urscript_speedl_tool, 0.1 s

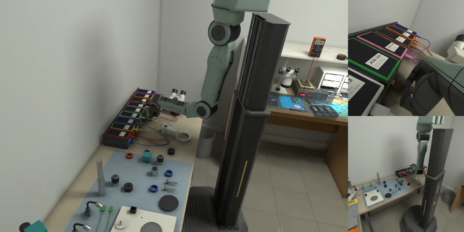R -103 969 1546, -23 97 5, 20 0 98, 0, tips 22 47 129, 25 64 131, 8 53 78, -13 51 70. Base. Camera 1745, 3 52 86, 100 -6 0

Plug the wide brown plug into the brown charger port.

speedl(in_tool([0.016, -0.003, 0.001, 0.00, 0.00, 0.00]), a=5)
rq_move(255)
set_thumb([0.000, 0.000, 0.000])
set_index([0.000, 0.000, 0.000])
set_middle([0.000, 0.000, 0.000])
set_ring([0.000, 0.000, 0.000])
set_base([-0.001, 0.000, -0.01])
